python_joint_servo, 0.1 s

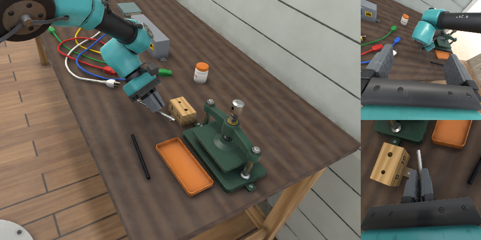R joints -10 58 75 100 -69 120, 738 -194 59, 32 -69 -64, -91 -42 -1, 7. L joints -36 21 143 23 -58 172, 494 42 265, 92 -34 -18, -27 -91 31, 94. Camera 389 -752 614, 46 58 -67, 84 -54 11
right.servo_j([-0.183, 1.010, 1.304, 1.747, -1.196, 2.103])
right.gripper.move(0.007)
left.servo_j([-0.623, 0.373, 2.492, 0.398, -1.021, 3.008])
left.gripper.move(0.094)

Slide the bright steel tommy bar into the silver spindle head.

right.servo_j([-0.172, 0.911, 1.372, 1.765, -1.095, 2.079])
right.gripper.move(0.000)
